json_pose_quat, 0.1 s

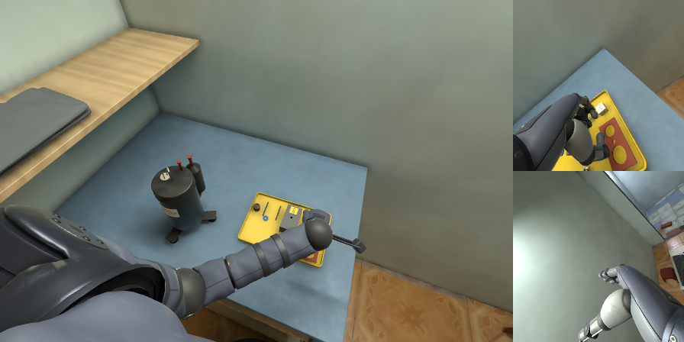R 428 -343 1634, 94 33 -6, 31 -93 -20, 96, tips 15 -12 123, 21 106 124, 4 106 125, -13 107 122, -28 104 102. L 511 57 878, 0 0 -100, -98 -18 0, 16, tips 17 -25 106, 18 -69 108, 6 -43 74, -10 -40 66, -21 -39 59. Base. Head 31 50. Camera 117 39 1598, 55 33 -76, 51 -86 0
{"right": {"position": [0.428, -0.343, 1.634], "rotation": [0.184, -0.725, -0.047, -0.662], "gripper": 0.096, "thumb": [0.015, -0.012, 0.123], "index": [0.021, 0.106, 0.124], "middle": [0.004, 0.106, 0.125], "ring": [-0.013, 0.107, 0.122], "little": [-0.028, 0.104, 0.102]}, "left": {"position": [0.511, 0.057, 0.878], "rotation": [0.002, -0.770, 0.639, -0.001], "gripper": 0.016, "thumb": [0.017, -0.025, 0.106], "index": [0.018, -0.069, 0.108], "middle": [0.006, -0.043, 0.074], "ring": [-0.010, -0.040, 0.066], "little": [-0.021, -0.039, 0.059]}, "base": [0.000, 0.000, 0.000], "head": [0.539, 0.869]}

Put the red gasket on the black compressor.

{"left": {"position": [0.506, 0.058, 0.874], "thumb": [0.017, -0.025, 0.107], "ring": [-0.010, -0.041, 0.066], "little": [-0.021, -0.039, 0.060]}, "head": [0.537, 0.869]}
